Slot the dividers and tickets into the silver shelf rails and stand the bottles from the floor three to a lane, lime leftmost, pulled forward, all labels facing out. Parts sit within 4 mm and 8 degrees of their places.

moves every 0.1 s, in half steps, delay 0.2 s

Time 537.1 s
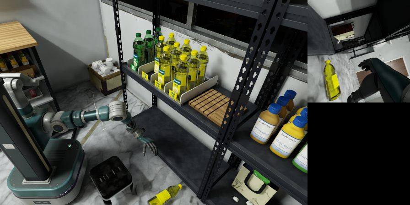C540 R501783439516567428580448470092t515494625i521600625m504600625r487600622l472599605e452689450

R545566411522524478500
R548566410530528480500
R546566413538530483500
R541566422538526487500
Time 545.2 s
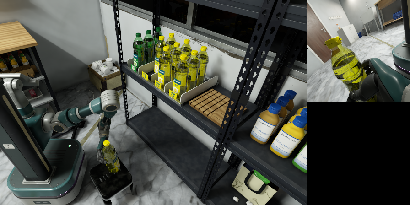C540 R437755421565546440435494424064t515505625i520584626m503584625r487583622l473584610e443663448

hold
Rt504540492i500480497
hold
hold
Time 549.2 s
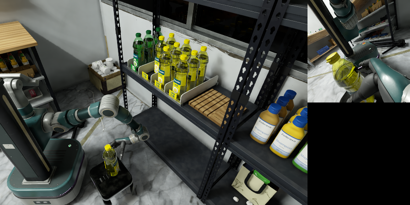C540 R443753424447546429420501560096t515488623i521606624m504606625r487607622l472601604e444668437

R510498483505560491500
R507498481503560490500e499508469
R504498481505556491500e495504465
R501496482505550491500
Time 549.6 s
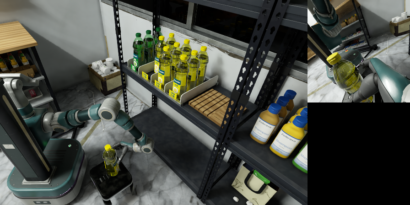C540 R445753422424552461455501589096t515488623i521606624m504606625r487607622l472601604e444669432

R499498486502540492500
R499498490501528494500
hold
hold
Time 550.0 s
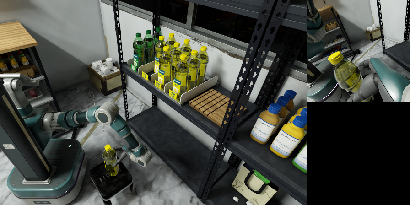C540 R445752419419557489486500599096t515488623i521606624m504606625r487607622l472601604e443669427

R499500502498500499500
hold
R497498501500500500500
Rt500502501i500497501m500497500r500497500l500496502
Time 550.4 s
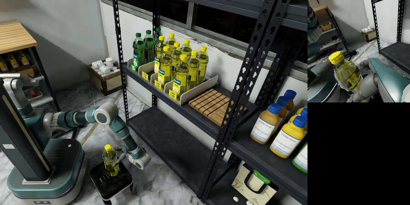C540 R445752419419558494492500600096t515488623i521606624m504606625r487607622l472601604e442668426

R489500498t500508501i500492501m500492500r500491500
R479500497t500504501i500497501m500499500r500494500l499500500
R475500495t500518503i500492502m500495500r500494499l499501500
R479498497t500504501i500495500m500496500r500498500l500499501
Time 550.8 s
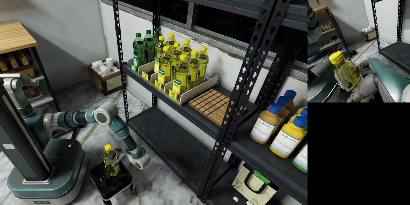C540 R444752419419558494492500600096t515490624i521602625m504603625r487603622l473597606e442668426

R488498497t500505499i500490500m500490500r500494500l500493503
Rt500503498i500493499m500488500r500489500l500489503
Rt500506499i500491499m500488500r500489500l500488502
Rt500509500i500490500m500488500r500489500l500495500
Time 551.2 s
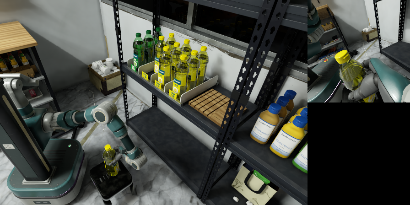C540 R440752418419558494492500600079t515500626i521593626m504596625r488597622l473594608e441666426

Rt500510500i500502500m500501500r500494500l500496500
Rt500508500i500496500m500499499l500501500
Rt501522498i500487499m500494499r500497500
Rt502534494i500478498m500487498r500495499
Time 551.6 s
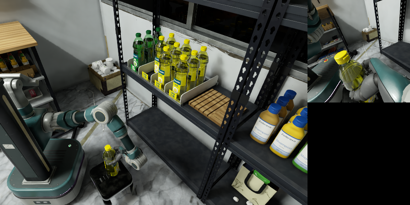C540 R440752418419558494492500600065t515507625i521587626m504587626r488583622l473583609e441666426

Rt503536493i499478498r500494499
Rt503538491i499476497m501486498l500498500
Rt503538491i499476497m501486498r500494500l500496500
R497494501
R497470501
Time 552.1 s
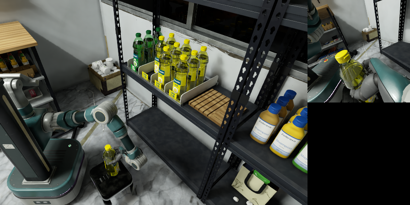C540 R440752418419558494492500600060t515510625i521586625m504585625r487582621l473584609e441666426

R500442504500498500500
R505424515500486500500
R511422529500472500500
R513454545500456500500t505536492i500479497
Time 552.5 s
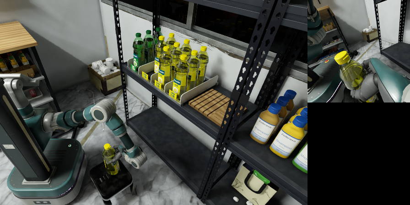C540 R440747418419558493491500600060t513510625i520585625m504585625r487581622l473580609e439662426

R513492554500444500500
R513514556499440502500t505534493i500480498m501488498r501495499
R513516554500440500500e517518531
R510518550502440501500
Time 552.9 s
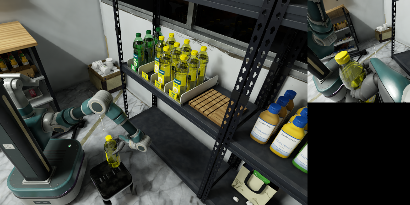C540 R443739427427558464455500590060t513510625i520585625m504585625r487581622l473580609e437656437

R508518546502440501500t505535492
R506518545500438500500
R506516545500438500500
R504518544502440501500
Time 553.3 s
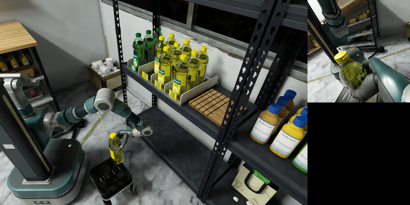C540 R446744436451558435420500560060t514510625i520585626m504585625r487581621l473580609e440659443

R504518541502440501500
R504516541501438498500
R504514541501438498500
R501512542500440500500t505534493
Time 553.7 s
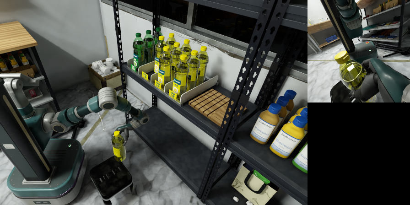C540 R449748445486558420401499517060t514510624i520585626m504585625r487581621l473580609e442662449

R498510543502440501500
R497508545502438501500
R496504546500438500500
R492500549501440498500e495504544
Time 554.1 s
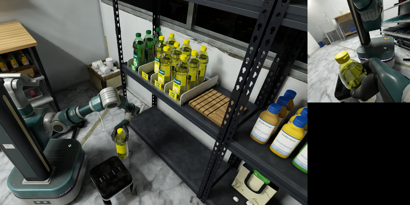C540 R451752453519559421403500477060t514510624i520585626m504585625r487581621l473580609e443665453

R490496552501440498500e488496549
R487490555500438500500t505533494i500481498m500489499e477482556
R485486558502438501500e466474561
R480476562502438501500e464470553
